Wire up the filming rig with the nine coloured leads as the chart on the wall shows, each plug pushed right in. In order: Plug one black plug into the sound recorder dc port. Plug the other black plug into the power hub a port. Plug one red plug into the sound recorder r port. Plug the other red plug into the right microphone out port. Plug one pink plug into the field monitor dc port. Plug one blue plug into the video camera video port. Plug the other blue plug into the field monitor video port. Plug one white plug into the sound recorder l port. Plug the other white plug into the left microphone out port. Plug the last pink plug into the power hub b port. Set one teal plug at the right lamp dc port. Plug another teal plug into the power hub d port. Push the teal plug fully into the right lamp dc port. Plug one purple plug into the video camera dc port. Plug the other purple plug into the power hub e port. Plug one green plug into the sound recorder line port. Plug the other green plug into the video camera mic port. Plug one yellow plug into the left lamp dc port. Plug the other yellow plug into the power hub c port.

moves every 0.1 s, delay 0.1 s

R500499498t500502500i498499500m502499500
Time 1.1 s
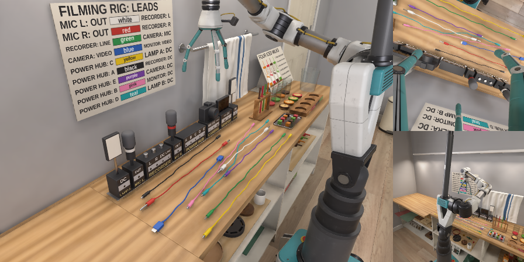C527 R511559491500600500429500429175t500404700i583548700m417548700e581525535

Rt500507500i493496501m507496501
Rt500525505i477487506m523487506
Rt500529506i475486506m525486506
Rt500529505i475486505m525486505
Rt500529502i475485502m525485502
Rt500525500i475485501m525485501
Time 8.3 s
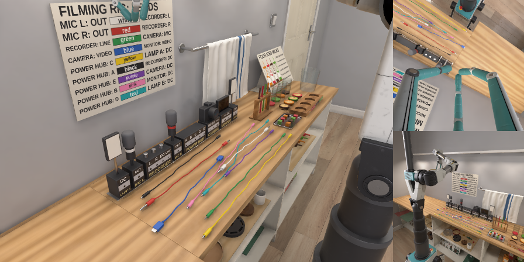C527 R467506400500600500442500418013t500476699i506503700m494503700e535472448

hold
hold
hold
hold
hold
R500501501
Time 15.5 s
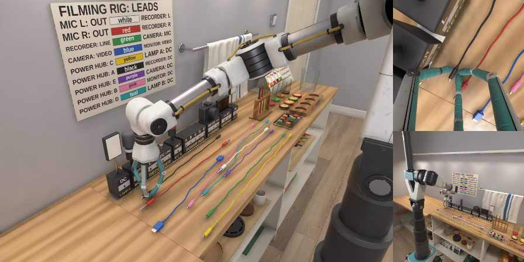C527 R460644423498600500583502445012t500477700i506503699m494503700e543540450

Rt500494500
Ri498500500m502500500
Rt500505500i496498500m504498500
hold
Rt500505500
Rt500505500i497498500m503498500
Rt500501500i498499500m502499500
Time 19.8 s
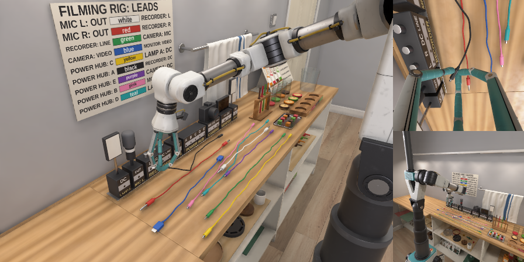C527 R471625434484599498515501401004t500484698i504502699m496502699e566539474

R512504514501546509500
R512507515502541508500
R512511518503535507500
R512516521503526505500
R510520523502518503500
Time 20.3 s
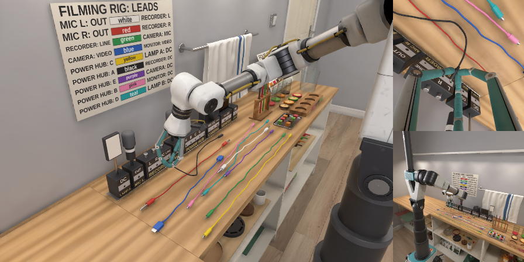C527 R476628443475596514453500412004t500484698i504502699m496502699e576549474

R503520521501510502500
R495518517501505501500
R491513511
R490508507
R494504503
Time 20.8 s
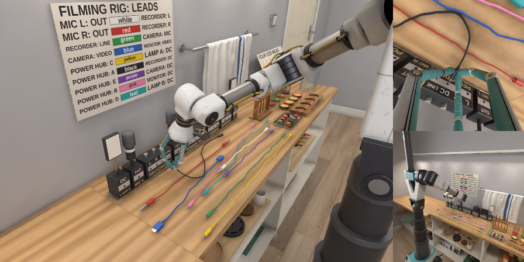C527 R475637452475595518442500419004t500484698i504502699m496502699e577552472

hold
hold
hold
hold
hold
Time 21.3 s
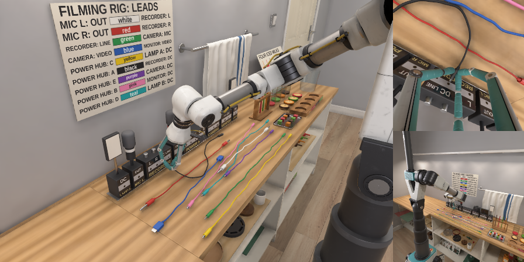C527 R474637453475595518442500419004t500484698i504502699m496502699e576552472

hold
hold
R499499500500500501500
R497499501
R496499502501500501500
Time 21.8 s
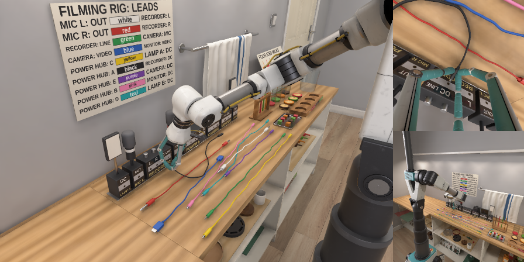C527 R474637453474595518442500419004t500484698i504502699m496502699e577552472

R495498501
R496498501
R497498501
R498499501
R498499500
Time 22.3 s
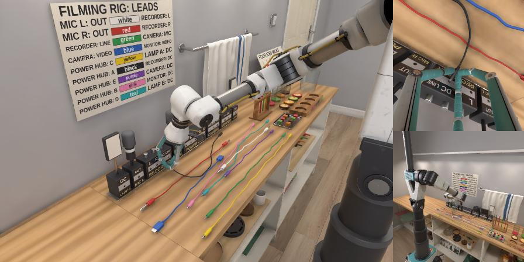C527 R472637454474595519442500419004t500484698i504502699m496502699e575552471

hold
hold
Rt500513496i481490491m518490491
Rt500514495i480489490m520489490
Rt500515495i479488490m521488490
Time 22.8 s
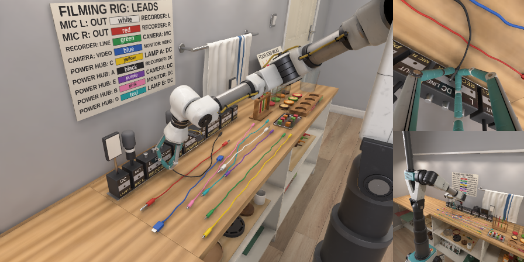C527 R472637454474595519442500419004t500484698i504502699m496502699e575552471

hold
R500498500
R500497500
R499495500
R499494499501500501500
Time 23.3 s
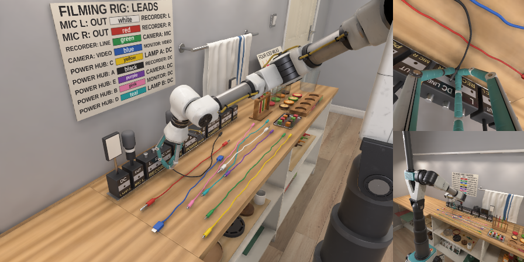C527 R472637454474595519442500419004t500484698i504502699m497502699e575552471

R499494500
R499495500
R499497500501500501500
hold
hold
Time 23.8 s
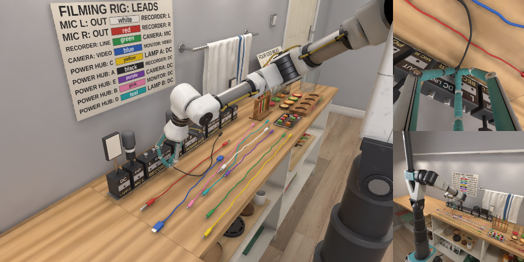C527 R472636455473594520441500419003t500484698i505501700m498501699e576551472

hold
Rt500495500i500502500m497502501
Rt500496499
Ri500502500
Rt500494500m499502500
Rt500494501m499502499
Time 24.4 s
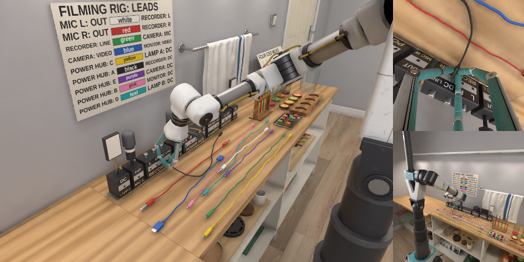C527 R471635455472594520441500419009t500481697i506503700m495502700e576551472

Rm498502499
Rm498502499
Rm498502500
Rm498501501
Rm498500502
Rm500498501
Rm501497501
Rm501496501
hold
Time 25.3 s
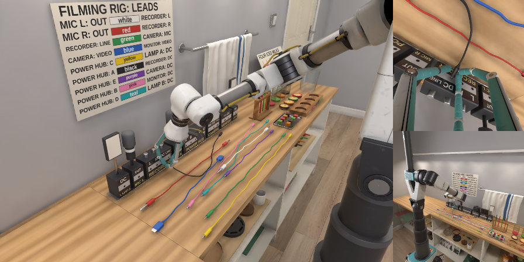C527 R471635455472594520442500419013t500475698i506503700m495502700e576551472

R501499497m501500500
R503499496500500501500m500502498
R504501495503499505500m498505499e509502503
R505503495507498509500t500499501m500502499
R505504495508497511500
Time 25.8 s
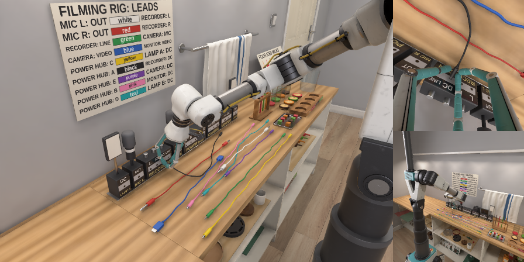C527 R472636454469592522442500419014t500475698i506504700m494504699e578552472

R504504496508497511500
R503503497505498508500
hold
R500499499
hold
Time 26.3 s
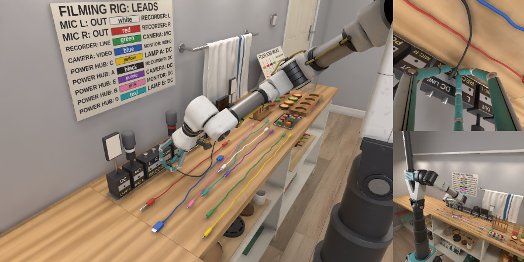C527 R472637453457586528445500417014t500474699i506503700m494504699e583556472

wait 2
Rt500502500i497498499m502498500
R501499500t500504500i496498499m504497500
Rt500504500i496498500
R502499501t500504500
Rt500504500
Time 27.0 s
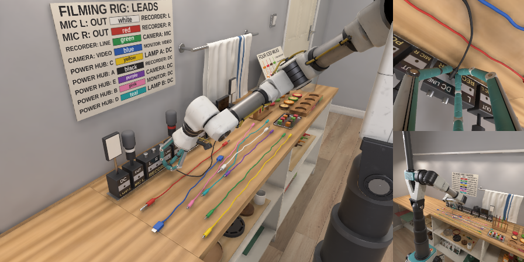C527 R472637454457586528445500417009t500478699i505502700m495502700e583556472

Rt500504500
R500497499500501500500t500504500
R499496499500502500500t500503499i492496497m507497497
R498495498500503500500t500509497i485492493m515492493
R498495499t500514494i477488488m522488489
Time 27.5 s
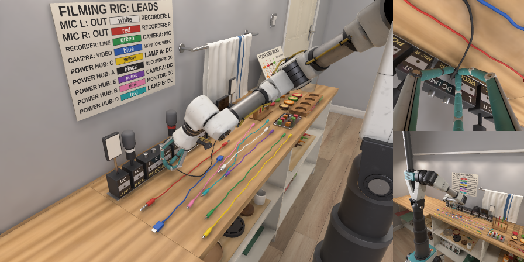C527 R473636454458586529443500418007t500481699i505502701m495502700e583556473

R498495500501502500500t500515495i476488488m522488489
R498496500m522488489
R498498500
hold
Ri476488488
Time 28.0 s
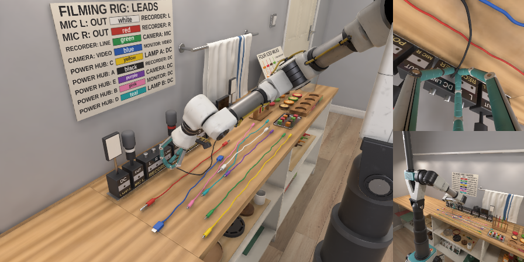C527 R472636454459586530442500419004t500483698i504501700m497501699e582556472

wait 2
R498498500t500522492i466482481m531483482
R497498501t500529488i459478474m539479475
R495497502t500529488i458478473m539478475
R494497502
R493497502i458477473m538478475
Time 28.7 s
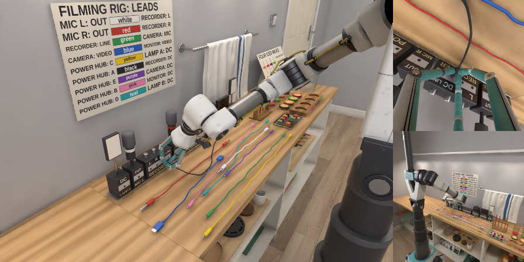C527 R472635454459586530442500419002t500485697i505501700m498501699e581555472

R493497503
R493497504t500526490
R497500502500500500500
Rm538480475
Rt500493506i497504500m499502501
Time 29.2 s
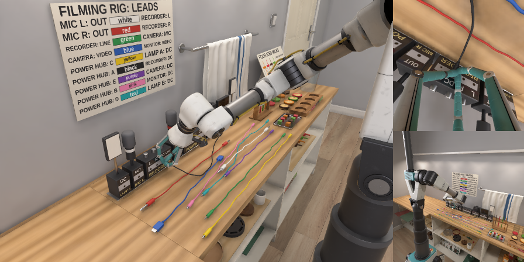C527 R469635455458586530442500419000t500493694i505497700m499499698e580555471

hold
Rt500494505
Rt500499503
Rt500500502
Rt500501501
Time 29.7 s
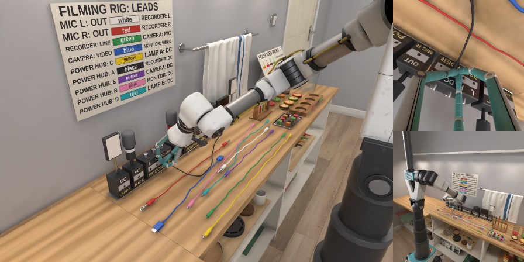C527 R469634455458586530442500419000t500493698i506501701m496503700e580555471

Rt500502501
Rt500492498i499501498m498499499
Rt500494497
hold
Rt500490500m496498500
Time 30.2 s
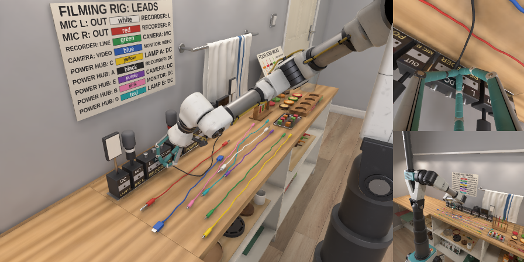C527 R469634455458586530442500419001t500493695i507503700m496504699e580555472

Rt500484503m495498500
Rt500479506m494497501
Rt500479505m493499502
Rt500479505i499500500m493502503
Rt500494501m494503503
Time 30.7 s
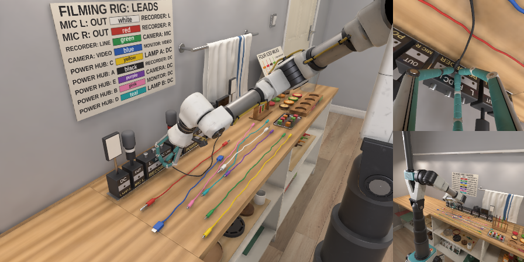C527 R469634455458586530442500419014t500474699i506503699m494501699e580555472

Rt500505500m494504503
Rt500509499m495504502
Rm496503501
Rt500504499
Rm496500500
